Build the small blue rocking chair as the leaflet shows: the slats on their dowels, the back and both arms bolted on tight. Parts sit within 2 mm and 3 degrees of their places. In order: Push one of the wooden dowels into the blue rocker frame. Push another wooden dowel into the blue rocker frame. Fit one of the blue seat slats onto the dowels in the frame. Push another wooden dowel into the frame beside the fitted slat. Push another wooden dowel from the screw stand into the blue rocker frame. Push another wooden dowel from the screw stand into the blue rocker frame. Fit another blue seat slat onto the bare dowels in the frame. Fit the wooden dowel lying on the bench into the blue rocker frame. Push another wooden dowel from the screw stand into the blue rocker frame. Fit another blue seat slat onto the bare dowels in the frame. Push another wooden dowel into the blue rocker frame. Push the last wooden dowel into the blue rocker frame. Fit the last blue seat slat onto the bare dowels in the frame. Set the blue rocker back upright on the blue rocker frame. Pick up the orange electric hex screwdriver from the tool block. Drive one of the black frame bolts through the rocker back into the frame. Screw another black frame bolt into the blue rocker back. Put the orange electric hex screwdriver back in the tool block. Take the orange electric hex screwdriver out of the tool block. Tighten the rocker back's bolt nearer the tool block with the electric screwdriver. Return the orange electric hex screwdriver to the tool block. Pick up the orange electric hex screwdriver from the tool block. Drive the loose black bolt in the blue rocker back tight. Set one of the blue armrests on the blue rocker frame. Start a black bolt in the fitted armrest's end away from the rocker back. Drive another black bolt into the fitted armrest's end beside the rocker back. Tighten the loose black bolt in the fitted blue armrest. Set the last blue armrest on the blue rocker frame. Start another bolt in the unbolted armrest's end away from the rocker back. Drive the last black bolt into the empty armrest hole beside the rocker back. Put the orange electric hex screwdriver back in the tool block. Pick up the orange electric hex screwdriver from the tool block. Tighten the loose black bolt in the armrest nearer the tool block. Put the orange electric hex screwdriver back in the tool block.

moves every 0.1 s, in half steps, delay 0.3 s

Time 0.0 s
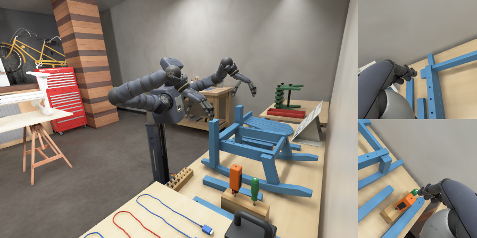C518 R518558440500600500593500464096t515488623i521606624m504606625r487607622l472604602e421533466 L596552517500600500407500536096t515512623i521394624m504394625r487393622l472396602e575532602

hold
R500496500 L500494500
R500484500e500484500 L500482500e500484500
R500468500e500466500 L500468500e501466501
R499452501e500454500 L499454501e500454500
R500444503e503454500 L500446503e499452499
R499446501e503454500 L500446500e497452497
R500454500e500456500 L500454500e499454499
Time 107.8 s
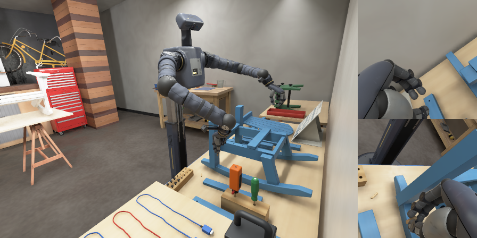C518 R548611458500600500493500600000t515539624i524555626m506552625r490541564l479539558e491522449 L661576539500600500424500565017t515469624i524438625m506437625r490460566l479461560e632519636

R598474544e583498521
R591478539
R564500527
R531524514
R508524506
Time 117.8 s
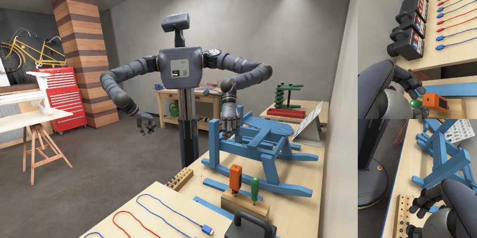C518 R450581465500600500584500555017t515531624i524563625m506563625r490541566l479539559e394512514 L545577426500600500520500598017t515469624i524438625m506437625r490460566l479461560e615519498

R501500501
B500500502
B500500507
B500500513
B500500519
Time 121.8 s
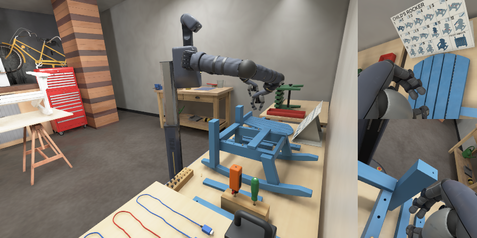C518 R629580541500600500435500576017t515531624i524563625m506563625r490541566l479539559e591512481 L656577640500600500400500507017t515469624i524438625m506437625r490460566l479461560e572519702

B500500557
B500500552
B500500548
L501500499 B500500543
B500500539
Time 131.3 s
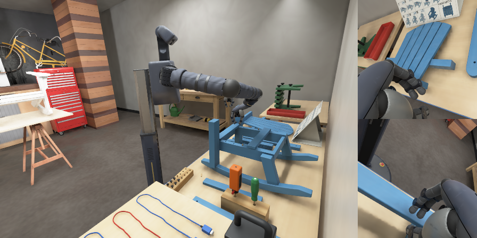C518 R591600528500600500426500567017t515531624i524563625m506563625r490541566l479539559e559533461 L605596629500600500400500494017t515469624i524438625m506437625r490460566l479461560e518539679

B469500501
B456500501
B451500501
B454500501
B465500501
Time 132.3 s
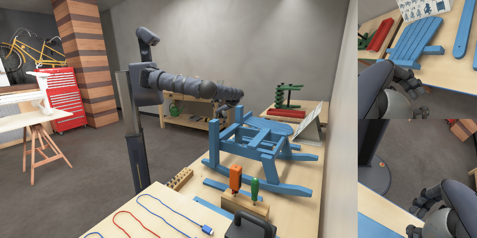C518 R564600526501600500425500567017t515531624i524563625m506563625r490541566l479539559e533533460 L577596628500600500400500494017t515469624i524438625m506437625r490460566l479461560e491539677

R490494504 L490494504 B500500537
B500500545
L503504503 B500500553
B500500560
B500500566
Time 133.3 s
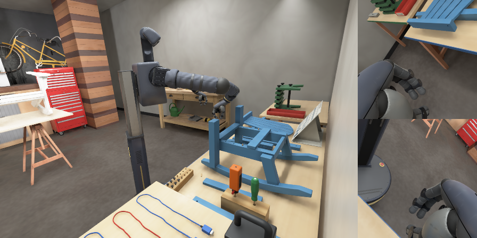C518 R567600569500600500408500539017t515531624i524563625m506563625r490541566l479539559e559533499 L546597669500600500408500462017t515469624i524438625m506437625r490460566l479461560e444539687

B500500584
B500500584
B500500583
B500500581
B500500578
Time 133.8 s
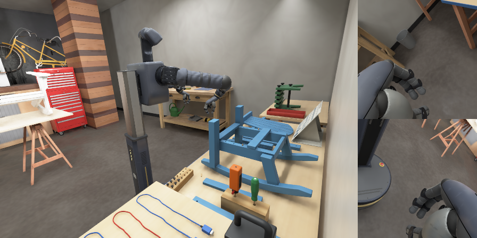C518 R555600607500600500400500509017t515531624i524563625m506563625r490541566l479539559e569533538 L505597696500600500423500436017t515469624i524438625m506437625r490460566l479461560e402539682

B500500573
B500500568
B500500562
B500500555
R501500499 B500500548
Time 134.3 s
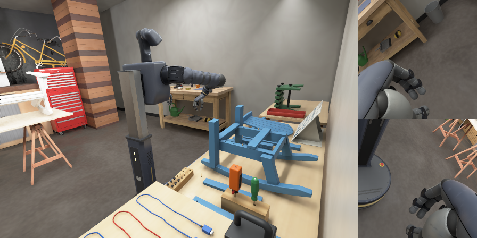C518 R535600638500600500402500481017t515531624i524563625m506563625r490541566l479539559e568533575 L461597709500600500445500417017t515469624i524438625m506437625r490460566l479461560e367539667

L503500500 B500500540
R503500497 B500500532
B500500523
L503498500 B500500514
R501500499 L504498499
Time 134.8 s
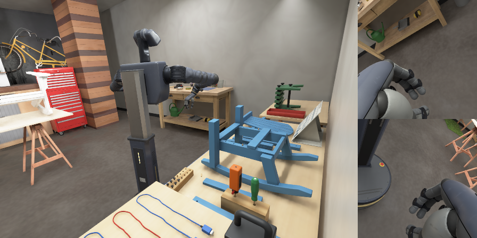C518 R517600653500600500407500463017t515531624i524563625m506563625r490541566l479539559e562533596 L432597711500600500461500408017t515469624i524438625m506437625r490460566l479461560e348539653

B500500496
B500500486
B500500476
R503500497 L503500500 B500500468
B500500460
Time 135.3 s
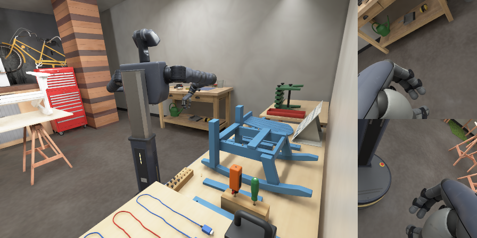C518 R515600655500600500408500460017t515531624i524563625m506563625r490541566l479539559e562533597 L428597710500600500463500407017t515469624i524438625m506437625r490460566l479461560e348539652

B500500452
L501498499 B500500445
R501500499 B500500439
L501500499 B500500433
L503500500 B500500427
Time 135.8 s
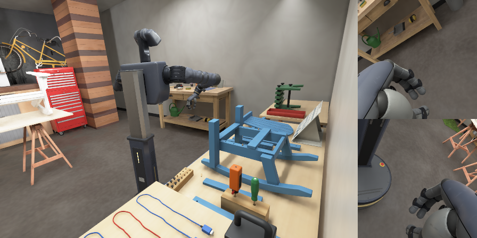C518 R529600643500600500404500474017t515531624i524563625m506563625r490541566l479539559e568533577 L451597710500600500451500413017t515469624i524438625m506437625r490460566l479461560e365539665

B500500423
R501500499 B500500420
B500500418
B500500416
B500500415
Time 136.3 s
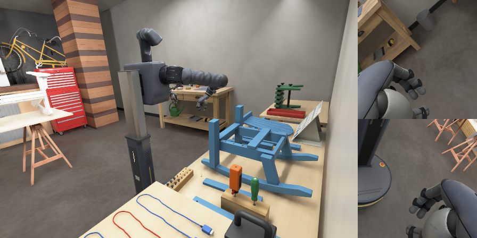C518 R550600617500600500400500500017t515531624i524563625m506563625r490541566l479539559e570533542 L492597702500600500430500429017t515469624i524438625m506437625r490460566l479461560e398540681

B500500416
B500500417
B500500420
L499500499 B500500423
B500500428
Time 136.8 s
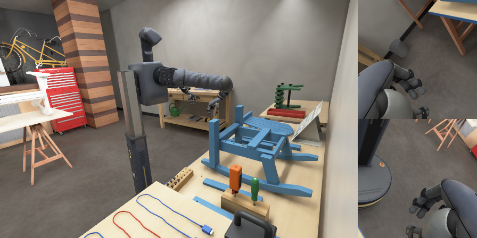C518 R565600580500600500405500530017t515531624i524563625m506563625r490541566l479539559e561533502 L536597678500600500411500454017t515469624i524438625m506437625r490460566l479461560e440540687

B500500433
B500500439
L499498501 B500500446
B500500453
B500500461
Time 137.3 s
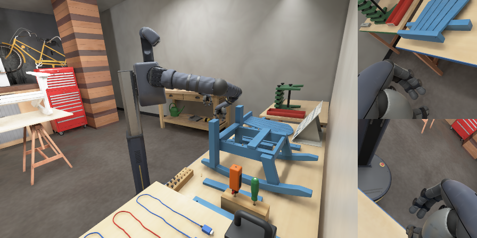C518 R568600545500600500416500555017t515531624i524563625m506563625r490541566l479539559e544533472 L566597648500600500402500479017t515469624i524438625m506437625r490460566l479461560e475540682

R500498503 L497500503 B500500469
B500500478
B500500487
R499500504 L499500504
hold
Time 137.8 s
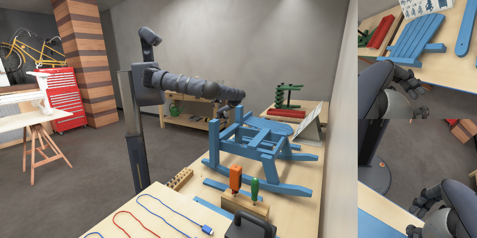C518 R566600526500600500425500567017t515531624i524563625m506563625r490541566l479539559e533533459 L579596628500600500400500494017t515469624i524438625m506437625r490460566l479461560e493540676

hold
hold
hold
R500500489500510500500t500498500i500502500m500502501
R500500480500522500500t500490500i500510500m500510501
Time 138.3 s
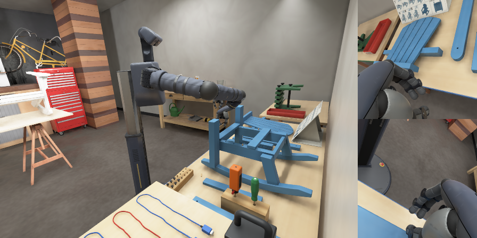C518 R565600525500600500426500568017t515531624i524563625m506563625r490541566l479539559e532533458 L580597626500600500400500495017t515469624i524438625m506437625r490460566l479461560e493539676

R499500470500532500500t500481500i500518500m500518500
R500500466500538500500t500479500i500520500m500520500
R500500463500540500500
R500500463500538500500
R501498465500538500500e466488455
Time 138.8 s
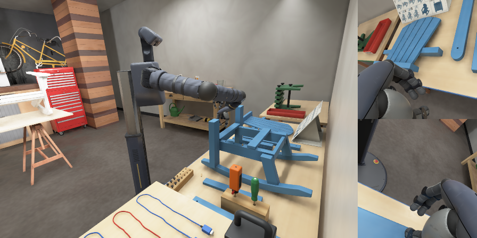C518 R565600520500600500439500579042t515519625i524576626m506576625r490541566l479539559e527533450 L580597626500600500400500495017t515469624i524438625m506437625r490460566l479461560e493539676

R501498465500538500500i500501500e465488456
R500500466501538499500e463490458
R499500465501538499500
R500500463500538500500
R500500463500538500500
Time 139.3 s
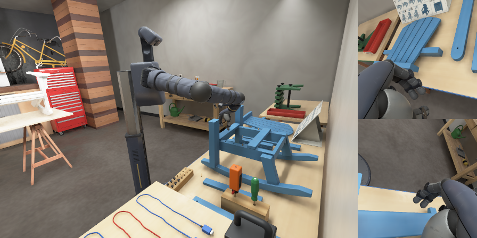C518 R566600511500600500471500596063t515508624i524586626m506585625r490541566l479539559e518531438 L580597626500600500400500495017t515469624i524438625m506437625r490460566l479461560e493539676

R500500466500538500500
R500500466500538500500
R500500466500538500500
R499500465500538500500
R500500463500538500500
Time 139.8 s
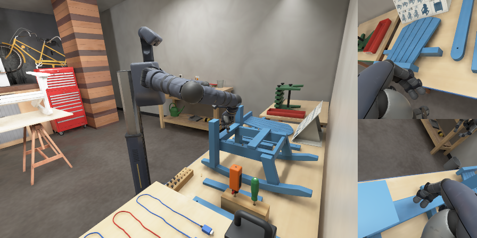C518 R566600501500600500506500600063t515507624i524586626m506585625r490541566l479539559e508528429 L580597626500600500400500495017t515469624i524438625m506437625r490460566l479461560e493539676

R501500465499538499500e466484477
R500500466499538499500e469482480
R500500466500538500500e472484483
R501500465500540500500
R501500465500540500500
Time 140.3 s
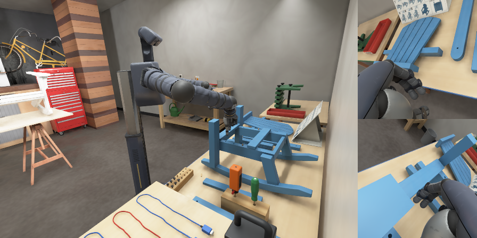C518 R566600492500600500540500592063t515507624i524586626m506585625r490541566l479539559e499525423 L580597626500600500400500495017t515469624i524438625m506437625r490460566l479461560e493539676

R500498466500538500500
R499500465500538500500
R500500466500538500500
R501500465500538500500
R501500465500540500500
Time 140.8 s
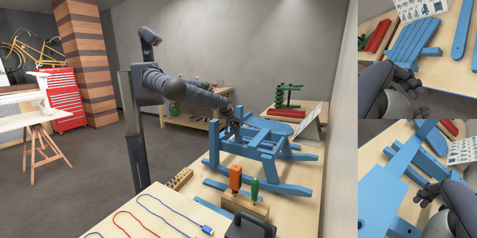C518 R566600483500600500570500572063t515507624i524586626m506585625r490541566l479539559e491522419 L580597626500600500400500495017t515469624i524438625m506437625r490460566l479461560e493539676

R500500463500540500500
R500500466500538500500
R501500465500538500500
R500498466500540500500
R500500466500540500500
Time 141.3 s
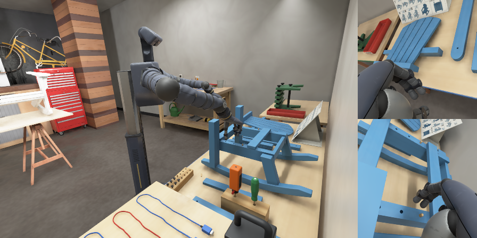C518 R566600473500600500590500543063t515507624i524586626m506585625r490541566l479539559e485522417 L580597626500600500400500495017t515469624i524438625m506437625r490460566l479461560e493539676

R501500465499540499500
R501500467500536500500
R500500480500522500500
hold
hold
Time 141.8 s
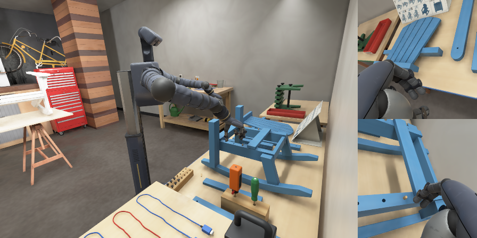C518 R566600464501600499600499508063t515507624i524586626m506585625r490541566l479539559e482522416 L580597626500600500400500495017t515469624i524438625m506437625r490460566l479461560e493539676

hold
R500500486500516500500
R500500472500532500500
R500502466500538500500
R500506466500538500500
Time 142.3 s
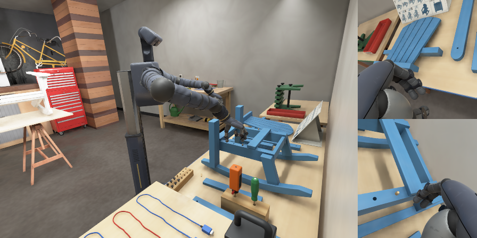C518 R566600462500600499600500501063t515507624i524586626m506585625r490541566l479539559e482522416 L580597626500600500400500495017t515469624i524438625m506437625r490460566l479461560e493539676

R501508470499538501500
R501512473499540501500
R501516476500540500500
R500518477500538500500e521504507
R500522480499538499500
